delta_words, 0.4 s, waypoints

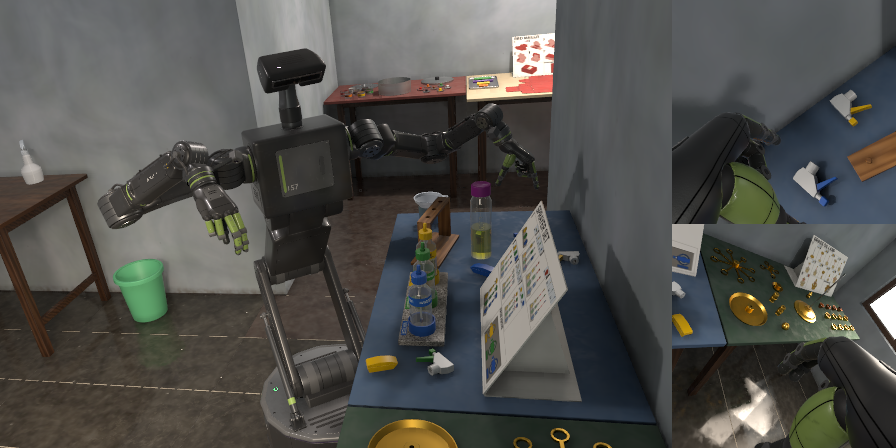R -291 524 1118, 6 99 -9, 55 -11 -83, 72, tips 15 3 125, 24 90 126, 6 91 125, -10 41 66, -22 39 59. L 484 650 1600, -12 99 -6, -96 -9 28, 68, tips 15 10 124, 15 -103 125, 6 -44 74, -10 -40 66, -21 -39 60. Base. Camera 1642, -5 41 91, 99 11 0

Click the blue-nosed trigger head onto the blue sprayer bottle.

R right 0 close 1t500500500i500500500m500501500r500500499l501500499 L right 29 down 91 away 29 tipnear 12 ccw 22 tipright 4t500500500i500500500m500500500r500500499l500500500 B500500500
